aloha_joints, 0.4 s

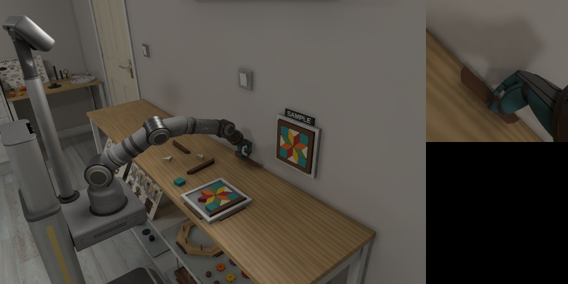R joints 27 53 28 60 -24 32 1, 686 -101 40, 3 -1 -100, 100 -3 3, 7, tips 13 25 104, 13 53 105, 5 37 54. Torso joints 440. Base. Camera -152 -1101 764, 50 75 -44, 82 -57 -5
[0.470, 0.928, 0.487, 1.055, -0.422, 0.565, 0.014, 0.09, 0.013, 0.025, 0.104, 0.013, 0.053, 0.105, 0.005, 0.037, 0.054, 0.440, 0.000, 0.000, 0.000]

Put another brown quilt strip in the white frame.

[0.744, 0.740, 0.637, 1.356, -0.398, 0.508, -0.082, 0.00, 0.013, 0.033, 0.102, 0.014, 0.046, 0.103, 0.005, 0.038, 0.053, 0.439, 0.000, 0.000, 0.000]
